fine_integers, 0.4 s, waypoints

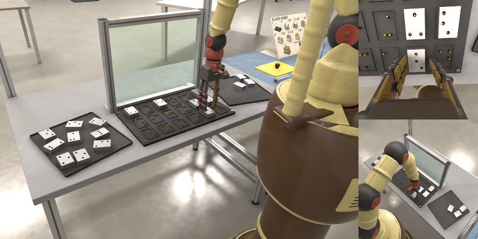R 433 214 65, 0 1 -100, 28 -96 -1, 52. Base. Camera -526 680 648, 80 -28 -54, -31 -95 4
43285,21398,6480,-31042,-4429,-20,5242,0,0,0

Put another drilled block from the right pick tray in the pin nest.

53105,9132,8118,-30869,-5601,36,5239,16,-1,1
